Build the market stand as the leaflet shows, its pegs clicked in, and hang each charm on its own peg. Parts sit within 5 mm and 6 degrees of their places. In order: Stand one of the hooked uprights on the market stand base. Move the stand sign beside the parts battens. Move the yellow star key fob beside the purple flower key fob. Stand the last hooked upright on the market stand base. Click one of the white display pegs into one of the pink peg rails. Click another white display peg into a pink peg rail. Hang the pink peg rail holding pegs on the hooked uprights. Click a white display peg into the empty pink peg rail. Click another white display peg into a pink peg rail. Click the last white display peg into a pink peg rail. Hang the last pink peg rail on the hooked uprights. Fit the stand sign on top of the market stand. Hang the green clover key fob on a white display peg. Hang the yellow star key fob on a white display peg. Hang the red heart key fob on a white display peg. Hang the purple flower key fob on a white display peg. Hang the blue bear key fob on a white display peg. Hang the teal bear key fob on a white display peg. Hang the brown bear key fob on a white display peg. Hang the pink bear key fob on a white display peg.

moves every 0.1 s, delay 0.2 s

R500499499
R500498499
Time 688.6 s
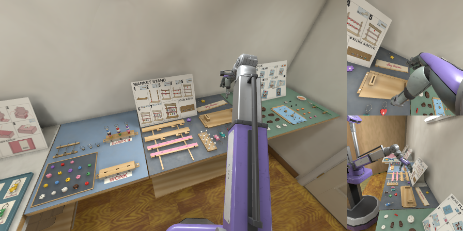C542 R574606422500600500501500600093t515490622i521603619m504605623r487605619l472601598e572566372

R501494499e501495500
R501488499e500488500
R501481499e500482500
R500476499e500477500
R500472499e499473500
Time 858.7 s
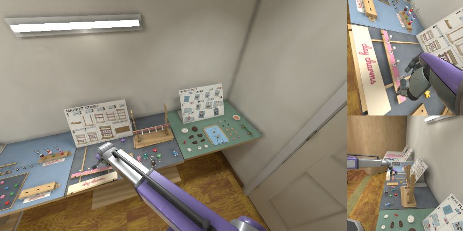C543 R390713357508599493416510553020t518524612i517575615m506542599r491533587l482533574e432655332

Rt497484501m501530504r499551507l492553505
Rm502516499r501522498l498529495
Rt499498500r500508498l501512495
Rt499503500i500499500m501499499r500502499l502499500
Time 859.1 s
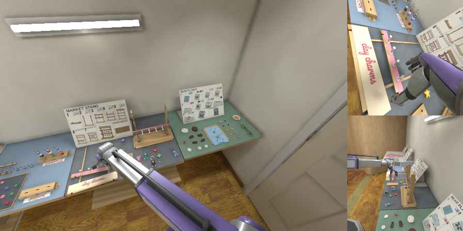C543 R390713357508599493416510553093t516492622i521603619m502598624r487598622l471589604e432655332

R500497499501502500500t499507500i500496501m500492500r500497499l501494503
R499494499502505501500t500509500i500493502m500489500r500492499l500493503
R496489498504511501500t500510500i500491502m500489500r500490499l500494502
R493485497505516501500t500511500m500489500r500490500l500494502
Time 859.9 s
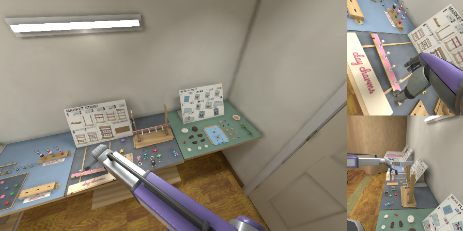C543 R387708357505600497428506569067t515507622i521593622m504586623r488590620l472587605e428651326

R474508488504527502500t500505500i500490501m500496500r500495500l501496501
R479511489504522504500t500505500i500492500r500497500l500496501
R487511492503515504500t500498500i500497500m500499500
R493508495502509503500t500495500i499500500l500499500
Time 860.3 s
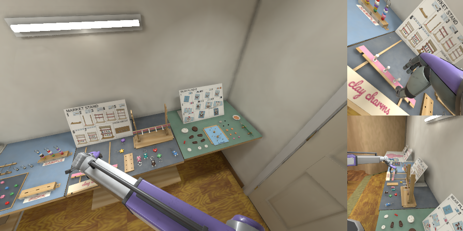C543 R376708353503600499460502591049t515516622i521581623m504578623r488578620l473581607e412652316

R497504497501504502500t500499500i500499500l500499500
R500501498501502501500t500504500
hold
Ri500498500m500499500
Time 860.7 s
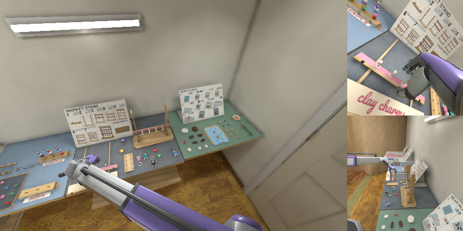C543 R372711351499600502474498596048t515514622i521578623m504576623r488577620l472579607e406656312

Rt500506499i500495500m500497500
Rt500501500i499500500m499500500l500499500
Ri500502500m500501500
Rl500501500
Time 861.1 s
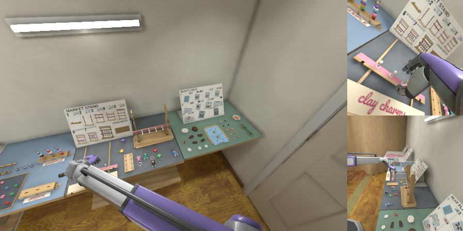C543 R372711351499600502475498597040t515520622i521574623m504575623r488577620l472578607e406656311

Rl500501500
hold
hold
R500504499
R500509500500499500500
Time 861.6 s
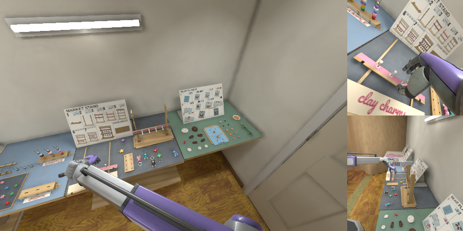C543 R372711351499600502474498597042t515520622i521576623m504576623r488577620l472578607e406656311

R500515500
R500519500
R500520500
R500517500
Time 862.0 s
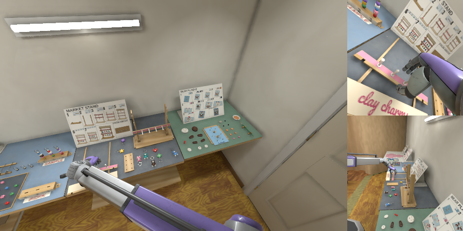C543 R372715351499600502474498596042t515520622i521576623m504576623r488577620l472578607e406659312

R501513499499500500500
R501508499
R501503499500500500500
hold
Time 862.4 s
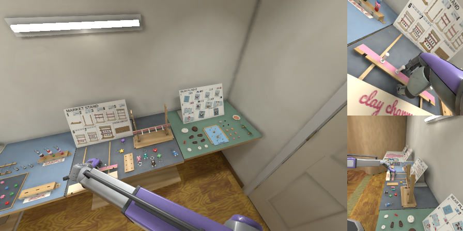C543 R372722352499600501474499596042t515520622i521576623m504576623r488577620l472578607e406665312

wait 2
Rt500503500i500497500m500497500r500496500l500490501
Rt500505500i500495500m500495500r500495500l500489501
Ri500495500r500495500
Rt500505500i500495500m500495500r500494500
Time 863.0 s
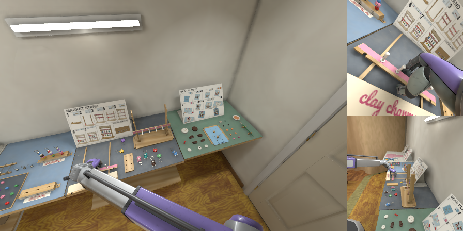C543 R372722352499600501474499596041t515520622i521576623m504576623r488576620l472576607e405666312

Rt500504500i500495500m500495500r500494500l501497500
Rt500505500i500495500m500495500r500494500l500495500
Rt500505500i500495500m500495500r500494500l500492500
Rt500506500i500495500m500495500r500494500l500492500
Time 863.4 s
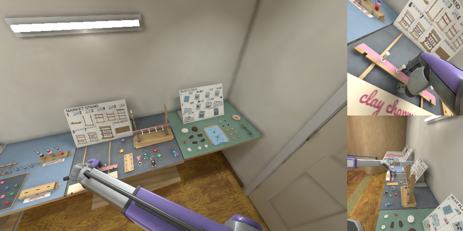C543 R372722352499600501474499596030t515524622i521569623m504569623r488568620l472567608e405666312

Rt500503499i500494499m500495500r500494500l500493499
Rt500501499i500499500m500497500r500500499l500494499
Rt500511497i500496499m500499499r500497499l500503500
Rt501520494i499492498m500498498
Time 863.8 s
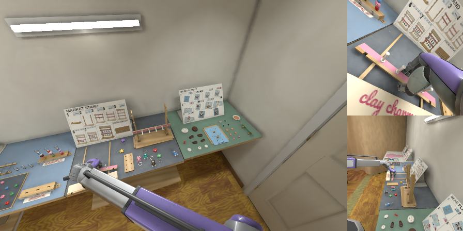C543 R372722352499600501474499596023t515526623i521564623m504564623r487563620l472558608e405666312

Rt502525491i499488497m500496497r500498499
Rt502523492m500495498r500497499
R501499500i500487497m500494498r501496499
R501496499t501521493r501497499
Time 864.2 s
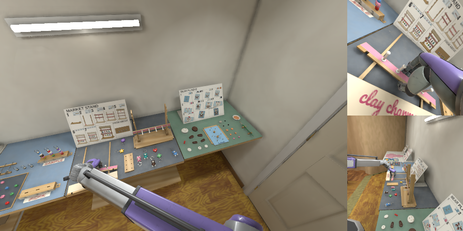C543 R372722352499600501474499596021t516528622i521564623m504564622r487563620l472560608e405666312

R503491500500499500500r501496499
R506483502500496501500
R514474506501492504500
R523467510502487507500
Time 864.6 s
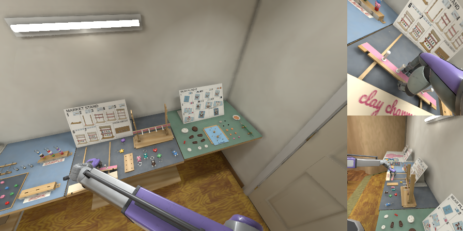C543 R372721352499600501473498596021t516528622i521564623m504564622r488562619l472560608e406664312

R534462514505484510500
R542461517508483514500
R549463518511484516500
R552467518513487518500
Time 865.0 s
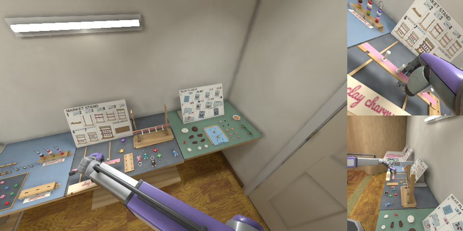C543 R379709356491600503459493591021t516528622i521564623m504564622r488562620l472560608e420656316

R554471519516490519500
R554474518517494519500
R552478517518498517500
R548481516518501516500
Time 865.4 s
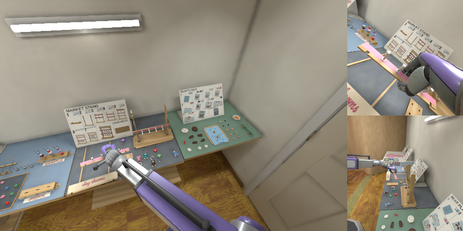C543 R398695364467593516447468579021t516528622i521564623m504563622r488562620l472560608e451652319

R546484517519503515500t499521492r500497499
R547485519519506513500
R547485521520509512500
R547485523521512512500
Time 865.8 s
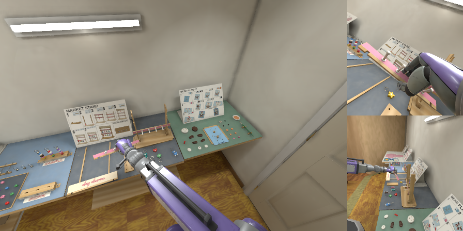C543 R416686372448577536456440567021t516528622i521564623m504563622r488562620l472560608e474657318

R547485526523513512500
R547485529523515511500
R545485532524516509500
R543484535524516508500
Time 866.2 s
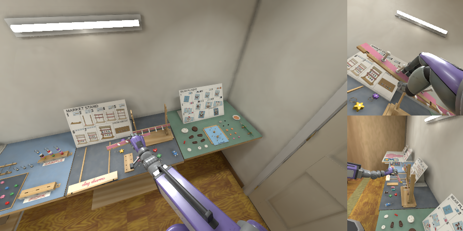C543 R434679382444555562476417551021t515528622i521564623m504564622r488563620l472560608e487665318

R539483538523516507500
R535482541522515506500
R528483539520513504500
R522485535517510502500
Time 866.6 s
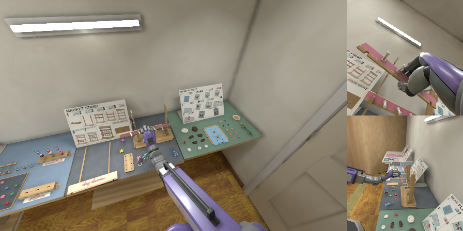C543 R452671396455525586494403525021t515528622i521564623m504564622r488563620l472560608e492674327

R515488526512507501500
R509493517508505501500
R504496508
hold
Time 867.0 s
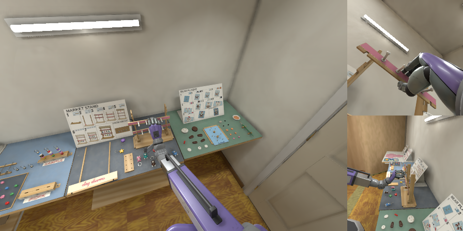C543 R461664410467504594499400504021t515528622i521564623m504564622r488563620l472560608e492679341

hold
hold
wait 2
R500500502501500498500
R499500504501499496500
